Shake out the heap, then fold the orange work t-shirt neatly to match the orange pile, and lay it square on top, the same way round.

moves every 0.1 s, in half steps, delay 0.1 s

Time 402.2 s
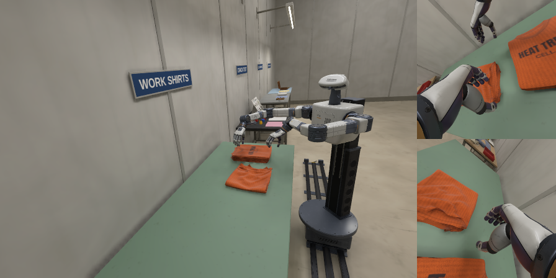C519 R550651623492599488441486421058t515510624i521583625m504583625r487583622l473586609e631609699 L610652599485599499599515498058t515490624i521417625m504417625r487417622l472414609e647603516

R496526480494494505500 L482524476501476508500
R496526480494496505500 L481524474501476506500
R496528478492496505500 L481526474501478506500
R498530478492494505500 L482528478501478508500
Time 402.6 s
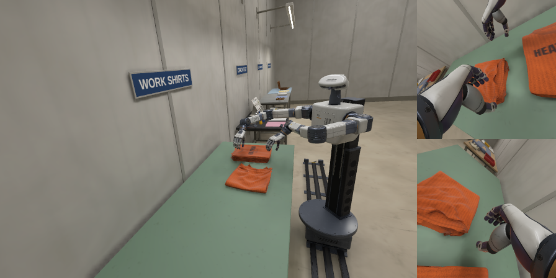C519 R549656618489598484444480419058t515510624i521583625m504583625r487583622l473586609e630613698 L606657594481598497597519515058t515490624i521417625m504417625r487417622l472414609e647605516

R498534478494494505500 L484532481499478508500
R498538478494494505500e497516490 L487536485497480508500
R498542478492494505500 L487538487497480508500
R498542478492494505500 L487540487497480508500
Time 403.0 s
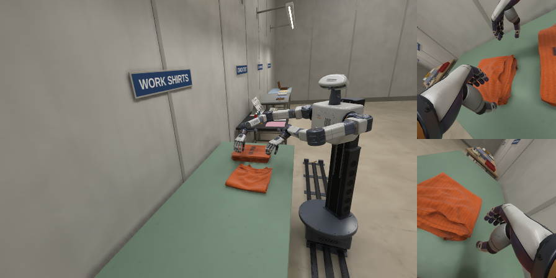C519 R548663614487597479449475418058t515510624i521583625m504583625r487583622l473586609e629617695 L603664590476597492592525529058t515490624i521417625m504417625r487417622l472414609e647610519

R500542478492494505500 L487540487497480506500
R500542478492494505500 L487540487497478506500
R498542478492494505500 L485538487497478508500e504552522
R498540478494494505500 L485538487497480508500e509564515
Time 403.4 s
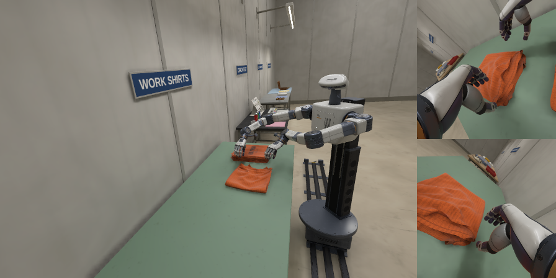C519 R548672609485595473453469417058t515510624i521583625m504583625r487583622l473586609e629624692 L599672587473595486586531542058t515490624i521417625m504417625r487417622l472414609e647618524

R498532480494496503500 L489532489497484506500e509554513
R499524486496496502500 L491522491499488506500e507536511
R499514494 L496512496e505520506
hold
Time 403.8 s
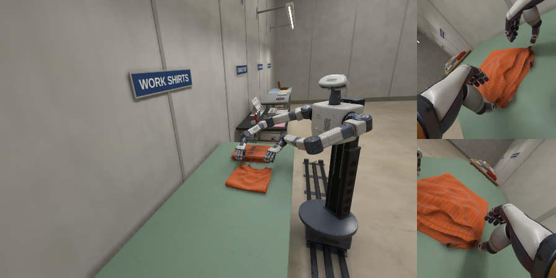C519 R548677606484594470456466417058t515510624i521583625m504583625r487583622l473586609e629628690 L597677586470594483580534549058t515490624i521417625m504417625r487417622l472414609e648626526

hold
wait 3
R500500502
L500500502
R500500502
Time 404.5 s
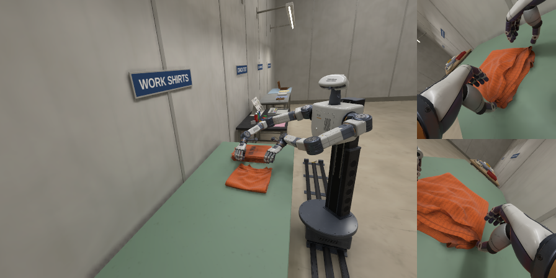C519 R548677606484594470456466417058t515510624i521583625m504583625r487583622l473586609e629628690 L598677586470594483581534548058t515490624i521417625m504417625r487417622l472414609e648626526

hold
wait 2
R500506500 L500506500500498498500
R502514500 L498512500e507522505
R502522500 L498520502500496498500e509530507
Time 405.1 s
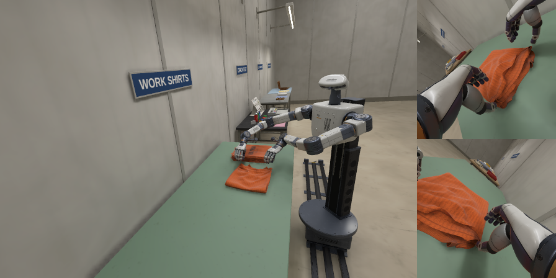C519 R548678606484594470456466417058t515510624i521583625m504583625r487583622l473586609e629629689 L597678586471594483581533549058t515490624i521417625m504417625r487417622l472414609e649628526

R502526502 L498526500500496500500e511534507
R502530500502500500500 L498530502502496500500e511534509
R504530500 L496530502502496500500e511532509
R504530500502500498500 L496530502502496498500e511530511
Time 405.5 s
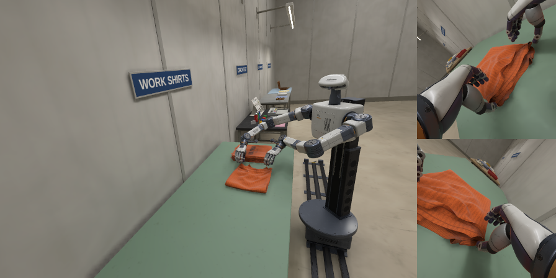C519 R549684606484594471456467416058t515510624i521583625m504583625r487583622l473586609e629631689 L597684586472595482579533552058t515490624i521417625m504417625r487417622l472414609e651635528

R502528500 L498528502500496498500e513530507
R500522500 L500522502e513528507
R502518500 L500518500e510524503
R500514500 L500516500e510522501
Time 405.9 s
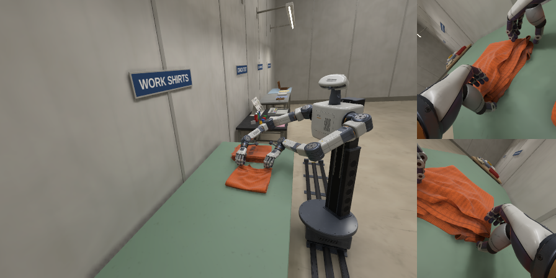C519 R549689607485595471456468416058t515510624i521583625m504583625r487583622l473586609e630634687 L597689587474595482579532553058t515490624i521417625m504417625r487417622l472414609e653640530

R500514500 L500516500e510520501
R500514500 L500516500e512522501
R500514500 L500514498e512522501
R500512500 L500512500e512520501
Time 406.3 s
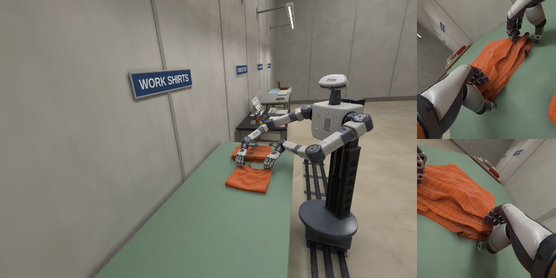C519 R549692607485595471456468416058t515510624i521583625m504583625r487583622l473586609e630635686 L597692587474595482579532553058t515490624i521417625m504417625r487417622l472414609e656645530

R500510500 L500508500e510516501
Le506510501
hold
hold
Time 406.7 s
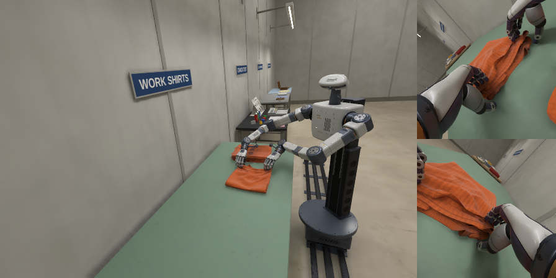C519 R549693607485595471456468416058t515511624i521583625m504583625r487583622l473586609e630636686 L597693587474595482579532553057t515489624i521417625m504417625r487417622l472414609e657647530

hold
R500504500t500506500i500495500m500495500r500495500l500496500 Lt500496500i500505500m500505500r500505500l500506500
R500504500502500500500 Lt500495500
Ri500495500m500495500r500495500l500496500 L498502498502500498500i500505500m500505500r500505500l500506500
R498502500502500500500t500504500i500495500m500495500r500495500l500496500 L498502498t500496500i500505500m500505500r500505500l500506500
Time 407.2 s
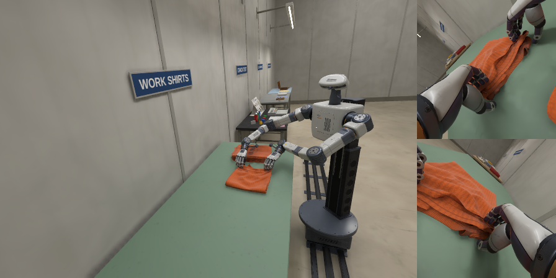C519 R549693607485595472456468416049t515515624i521579625m504579625r487579622l473582609e630635686 L597693587474595482579532553049t515485624i521421625m504421625r487421622l472420609e657647530

R498502498t500504500i500495500m500495500r500494500 L498502498t500496500i500505500m500505500r500505500l500506500
R498502496i500495500m500495500r500494500l500496500 L498502498t500496500i500505500m500505500r500505500l500506500
R498502496498500500500t500503500i500495500m500495500r500494500l500496500 L496502498t500496500i500505500m500505500r500506500l500506500
R498502496t500503500i500495500m500495500r500494500 L496502498498500502500t500496500i500505500m500505500r500506500l500506500
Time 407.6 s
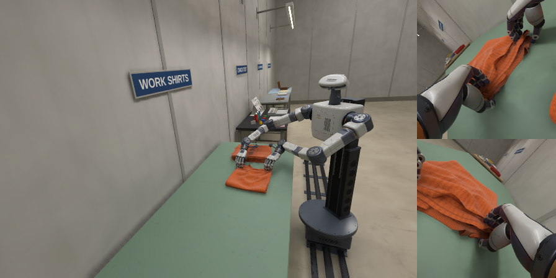C519 R549693606485595472456469416038t515520624i521572625m504572625r487571622l473577609e629636685 L596693586475595483579531553038t515480624i521428625m504427625r487427622l472428609e657647530

R500502496494500503500t500504500i500495500m500495500r500494500l500496500 L496500498496500504500t500496500i500505500m500505500r500506500l500505500
R500502496492500505500t500504500i500495500m500495500r500494500l500496500 L496500498495500507500t500496500i500505500m500505500r500506500l500505500e506512503
R500502498490500505500t500504500i500495500m500495500r500494500l500496500 L498500498495500509500t500495500i500505500m500505500r500506500l500505500
R498502498488500505500t500504500i500495500m500495500r500494500l500496500 L498502498495500511500t500495500i500505500m500505500r500506500l500505500e511518507
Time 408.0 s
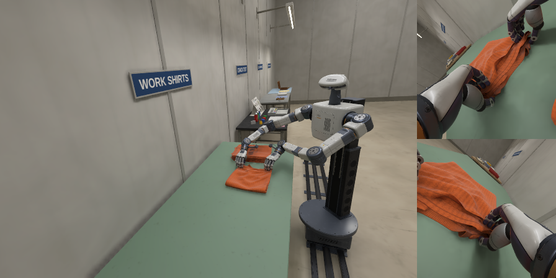C519 R548693605483594469456465417029t515523624i521567625m504567626r487565622l472573609e631638685 L596693586471594480578535552028t515476624i521433625m504433625r487434622l472434609e658649530

R498502496487500507500t500504500i500495500m500494500r500494499l500495500 L498502498493500513500t500495500i500505500m500505500r500506499l500505500
R498502496487500507500t500504500i500495500m500494500r500494499l500495500 L498502498491500513500t500495500i500505500m500505500r500507499l500505500e511518509
R500502498487500507500t500504500i500495500m500494500r500494500l500495500 L498502500489500515500t500495500i500505500m500505500r500506500l500505500e515524511
R498502498487500507500t500504500i500494500m500494499r500495500l500494500 L498502498489500515500t500495500i500505500m500505500r500505500l500505500e517526512
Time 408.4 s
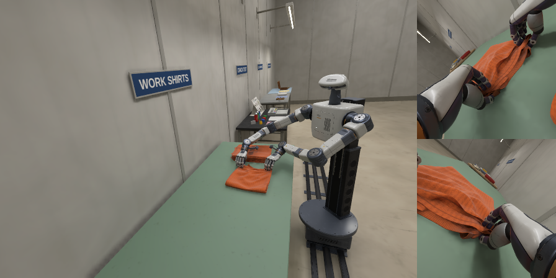C519 R548693604479589460459454421017t515528624i521560626m504560626r487557622l472566610e633643685 L595693585462589475574545550015t515470625i521440626m504440625r487442622l472441609e660652532

R498500498490500505500t500504500i500494500m500494499r500495500l500494500 L498500498t500495500i500506500m500505500r500505500l501505500e515520509
R498498496t499505500i500494499m500494499r500494500l500494500 L498498498t499494500i500506500m500505500r500506500l501505500e512514503
Rt499505500i500493500m500495500r500495500l500494500 L496498498t499494500i500506500m500506500r500506500l500505500e506508501
R498498496t499506500i500494500m500495500r500495500l500494500 L496498496t500494499i500507499m500506499r501506499l500505500
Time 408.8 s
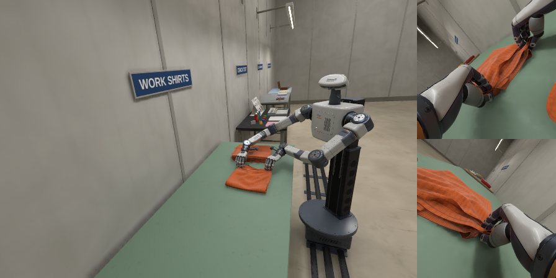C519 R547693604477587456460450423009t515531625i521555626m504554625r487551622l472559610e634646684 L594693585459587472572550548005t515465625i521445626m504445626r487447622l473446609e663655533

R498498496t500507500i500493499m500494500l500494500 L496498496t500492499i500507498m500506499r501505499l500504500
R498496496t500508499i500493498m500493499l501494500 L496496498t500493499m500506499
Rt500512497i499492497m500496498l501494499 L498498498t501484495i499509497m500504498
Rt502525491i498486494m500493495 Lt503471488i498515494m501508496
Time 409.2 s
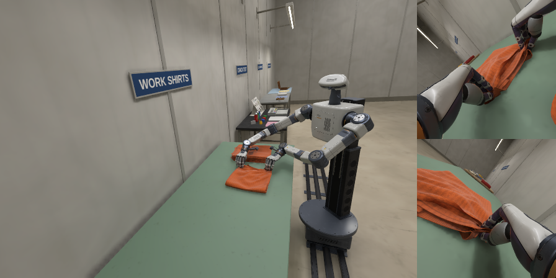C519 R547692603477587456460450423005t515532626i522551626m504551627r487547622l472552610e634645684 L593692584459587472572550548001t515465626i522448626m504449626r488452622l472451609e662655533

Rt503536484i497480491m501490494 Lt504462482i497521491m501510494
Rt504538483i497478490m501489494
hold
Lt504462482i497520491m502511495
